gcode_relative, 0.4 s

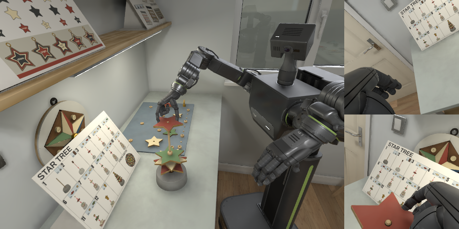R 571 77 299, 3 45 -89, 100 -6 0, 38, tips 13 5 105, 13 73 105, 6 38 53, -8 36 47, -18 35 43. L 363 438 345, 0 0 -100, -100 0 0, 81, tips 13 10 103, 18 -89 104, 3 -90 105, -11 -90 102, -24 -88 86. Base. Camera 635 746 704, -11 -86 -49, -99 15 -5

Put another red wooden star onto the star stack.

T1 G91 G1 X0.9 Y0.0 Z-59.4 A0.0 B0.0 C0.0 S22.5
